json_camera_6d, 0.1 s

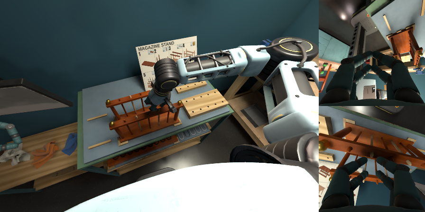R -12 -10 538, -15 36 92, -81 49 -32, 18, tips 19 -17 131, 19 17 131, -19 17 131, -19 -16 131. L -449 114 365, 59 55 58, 24 -81 53, 0, tips 19 8 130, 19 -5 130, -19 -8 130, -19 6 130. Base. Head -16 57. Camera 1472, 0 -55 -84
{"right": {"position": [-0.012, -0.010, 0.538], "rotation": [0.563, 0.797, -0.218, -0.813, 0.487, -0.320], "gripper": 0.018, "thumb": [0.019, -0.017, 0.131], "index": [0.019, 0.017, 0.131], "middle": [-0.019, 0.017, 0.131], "ring": [-0.019, -0.016, 0.131]}, "left": {"position": [-0.449, 0.114, 0.365], "rotation": [-0.770, 0.177, 0.613, 0.235, -0.814, 0.531], "gripper": 0.000, "thumb": [0.019, 0.008, 0.130], "index": [0.019, -0.005, 0.130], "middle": [-0.019, -0.008, 0.130], "ring": [-0.019, 0.006, 0.130]}, "base": [0.000, 0.000, 0.000], "head": [-0.284, 0.989]}

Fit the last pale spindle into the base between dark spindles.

{"right": {"position": [0.003, -0.042, 0.496], "rotation": [0.563, 0.797, -0.219, -0.813, 0.486, -0.319], "gripper": 0.032, "thumb": [0.019, -0.028, 0.131], "index": [0.019, 0.028, 0.131], "middle": [-0.019, 0.028, 0.131], "ring": [-0.019, -0.028, 0.131]}, "left": {"position": [-0.449, 0.115, 0.365], "rotation": [-0.771, 0.177, 0.612, 0.235, -0.814, 0.531], "gripper": 0.000, "thumb": [0.019, 0.006, 0.129], "index": [0.019, -0.001, 0.129], "middle": [-0.019, -0.004, 0.128], "ring": [-0.019, 0.003, 0.129]}, "base": [0.000, 0.000, 0.000], "head": [-0.284, 0.989]}
